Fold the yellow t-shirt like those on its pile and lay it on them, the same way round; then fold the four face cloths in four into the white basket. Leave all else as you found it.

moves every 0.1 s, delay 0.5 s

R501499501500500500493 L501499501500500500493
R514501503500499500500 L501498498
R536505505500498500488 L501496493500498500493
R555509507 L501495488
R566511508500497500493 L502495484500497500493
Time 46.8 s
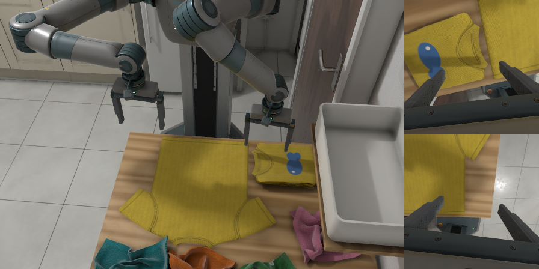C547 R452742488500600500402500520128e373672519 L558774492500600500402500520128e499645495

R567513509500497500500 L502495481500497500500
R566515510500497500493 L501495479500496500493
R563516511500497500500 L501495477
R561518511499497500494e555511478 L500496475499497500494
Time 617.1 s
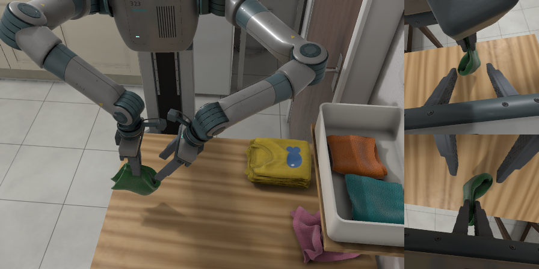C547 R452749446497600501492500400011e388643483 L470743444443582505508500600070e577680491

hold
hold
L494504497
L489510494500500500503
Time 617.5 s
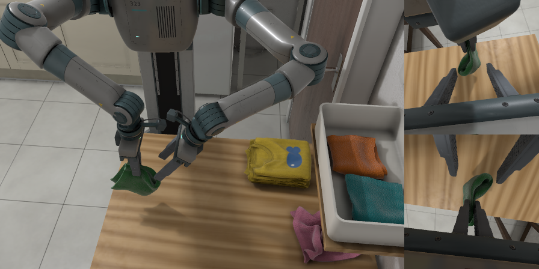C547 R452750446497600501492500400011e388643483 L470743444443582505508500600070e577680491

L484515493e482509490
L482518494e481510490
L482519497e484509492
L483519500
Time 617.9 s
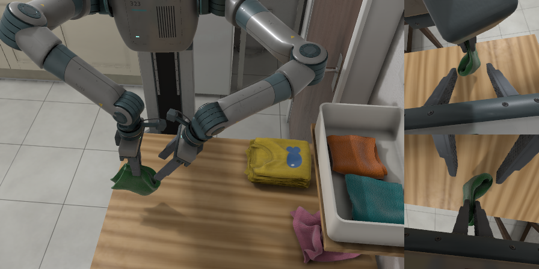C547 R452750446497600501492500400011e387643483 L470743444443582505508500600070e577680491

L483520502
L484520503500499500482
R499499501 L488515503
L493508504499500500465
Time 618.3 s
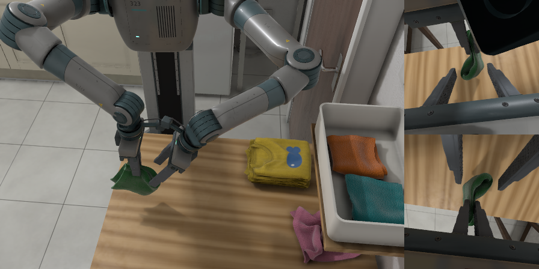C547 R452750445497600501492500400011e388643483 L465748442443582505508500600073e573682488

L498502504499500500500
L499499506499500500490
L500499506500500500490
L500499505500500500490
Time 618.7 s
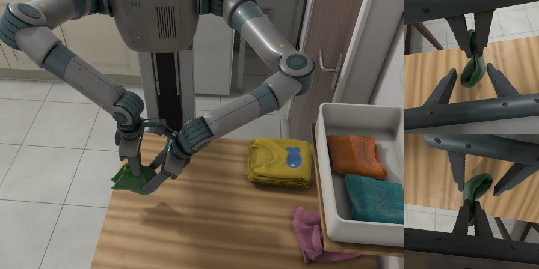C547 R452750446497600501492500400011e387643483 L460755442443582505508500600056e569686486

L500499504500500500490
hold
hold
L499499501500500500492
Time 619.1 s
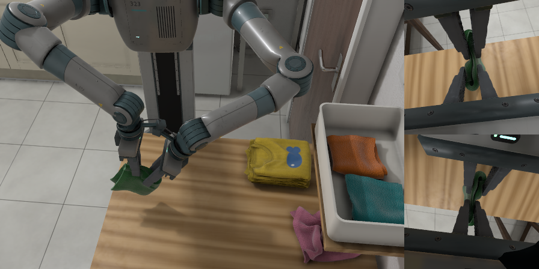C547 R452750445497600500492500400011e387643483 L459756443443582504508500600026e568687486

L499499501500500500492
L499499502500500500494
L499499502500500500494
L499499502500500500494
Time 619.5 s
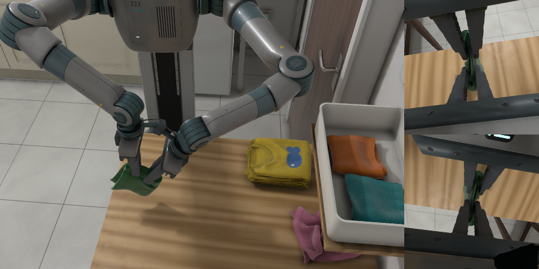C547 R452750445497600500492500400011e387643483 L459756444443582505508500600017e569687486

L499499501500500500494
L499499501500500500494
L499499501499500500495
hold
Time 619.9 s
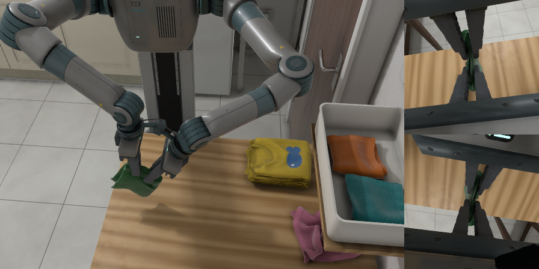C547 R452750445497600500492500400011e387643483 L459756444443582505508500600011e569687486

hold
hold
hold
hold
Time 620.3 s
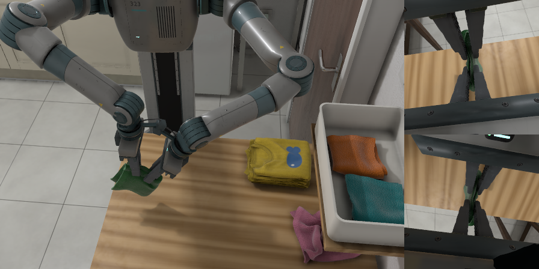C547 R452750445497600500492500400011e388643483 L459756444443582505508500600011e569687486

hold
R500499501500500500512
hold
hold
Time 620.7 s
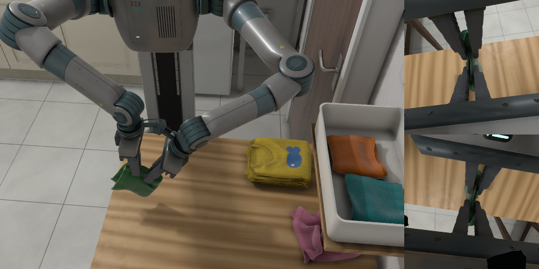C547 R452750445497600500492500400011e388643483 L459756444443582504508500600011e569687486

hold
hold
hold
hold
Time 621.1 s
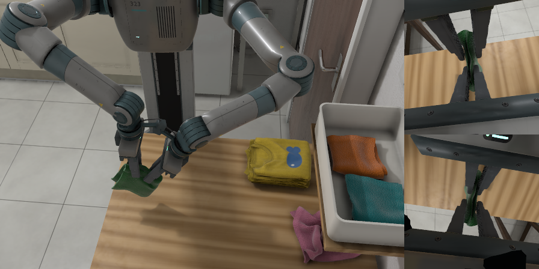C547 R452750445497600500492500400023e388643483 L459756444443582504508501600011e569687486

hold
hold
hold
hold
